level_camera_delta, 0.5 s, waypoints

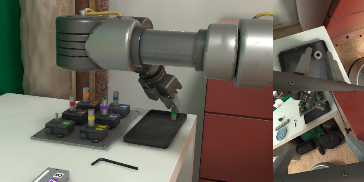R 514 78 964, -81 59 5, 31 34 89, 110. L 117 326 1063, 48 77 42, 66 0 -75, 29. Camera 1098, 1 26 97, 100 -3 0

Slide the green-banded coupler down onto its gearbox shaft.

R500500500 L500518500500500500497
